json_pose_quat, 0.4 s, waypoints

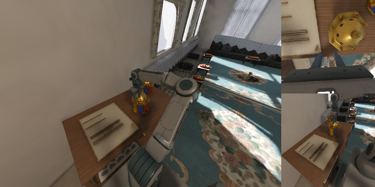R 459 -278 269, 1 0 -100, 0 -100 0, 40. Base. Camera -13 121 795, 58 -54 -61, -68 -74 1
{"arm": {"position": [0.459, -0.278, 0.269], "rotation": [0.001, -1.000, 0.000, -0.005], "gripper": 0.040}, "base": [0.000, 0.000, 0.000]}

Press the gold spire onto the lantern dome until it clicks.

{"arm": {"position": [0.404, -0.182, 0.169], "rotation": [0.000, -1.000, -0.004, -0.004]}}
